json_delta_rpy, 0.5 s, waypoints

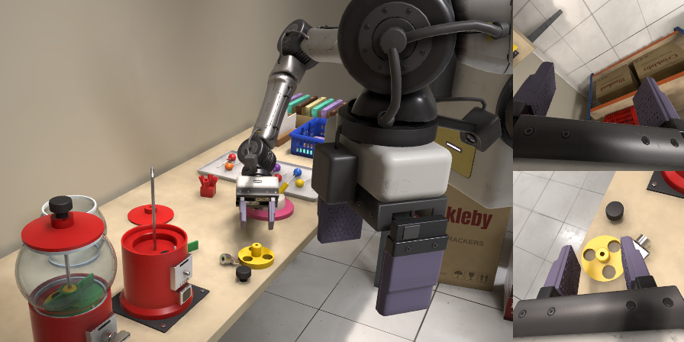R 280 -306 86, 22 80 -56, 96 -27 0, 50. L 423 398 426, 0 0 -100, 0 100 0, 94. Base. Camera 628 731 649, -29 -88 -38, -95 30 4

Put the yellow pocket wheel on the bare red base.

{"right": {"position": {"x": 4.5, "y": 15.0, "z": -38.4}, "rotation": {"roll": -0.1, "pitch": 0.2, "yaw": 0.1}}}
